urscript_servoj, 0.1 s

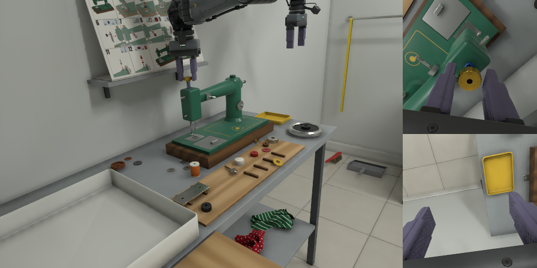R joints 61 84 -123 129 -35 -36 116, 159 -365 331, 0 0 -100, 0 100 0, 94. L joints -23 6 -15 112 1 -89 -44, 285 179 278, 0 0 -100, 85 52 0, 35. Torso joints 767. Base. Camera -430 854 449, 66 -66 -36, -73 -68 -7
servoj([1.0651, 1.4733, -2.1535, 2.2574, -0.6195, -0.6363, 2.0322]) # right
rq_move(0) # right
servoj([-0.3948, 0.1113, -0.2573, 1.9558, 0.0258, -1.5486, -0.7669]) # left
rq_move(159) # left
set_torso([0.767])
set_base([0.000, 0.000, 0.0000])

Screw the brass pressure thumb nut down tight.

servoj([-0.3865, 0.1245, -0.3056, 1.9529, 0.2163, -1.5502, -0.4716]) # left
set_base([0.000, 0.000, 0.0001])
